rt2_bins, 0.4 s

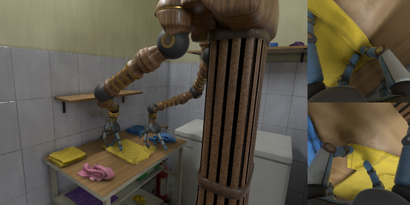R 471 -175 33, 0 0 -100, 19 98 0, 47, tips 0 -34 179, 145 0 159, 0 33 179, -146 0 158. L 732 11 29, 5 12 -99, 12 98 12, 12, tips 0 20 180, 134 0 167, 0 -12 179, -136 0 166. Base. Camera -284 890 592, 57 -81 -17, -82 -58 3

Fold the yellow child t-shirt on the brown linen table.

0 128 128 125 128 128 128 193 128 128 128 128 128 128 128 128 128 128 128 128 128 124 127 124 129 131 211 128 129 127 133 128 123 128 127 128 125 128 125 128 128 128
